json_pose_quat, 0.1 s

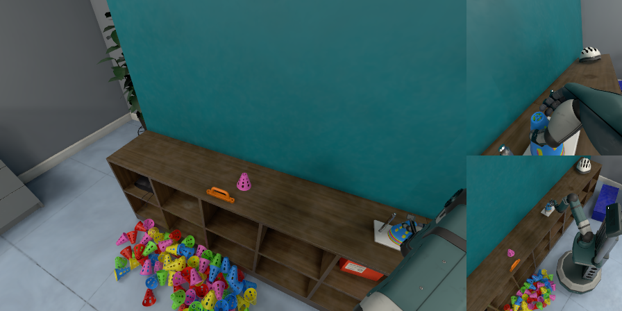R 494 -486 115, 81 -13 -58, -15 -99 1, 40, tips 15 19 124, 21 74 126, 4 74 125. Base. Camera 25 177 834, 76 4 -65, 5 -100 0
{"arm": {"position": [0.494, -0.486, 0.115], "rotation": [0.039, 0.886, -0.063, 0.457], "gripper": 0.040, "thumb": [0.015, 0.019, 0.124], "index": [0.021, 0.074, 0.126], "middle": [0.004, 0.074, 0.125]}, "base": [0.000, 0.000, 0.000]}

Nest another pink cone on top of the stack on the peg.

{"arm": {"position": [0.490, -0.477, 0.150], "rotation": [0.039, 0.886, -0.062, 0.457], "index": [0.021, 0.074, 0.125], "middle": [0.004, 0.075, 0.125]}}
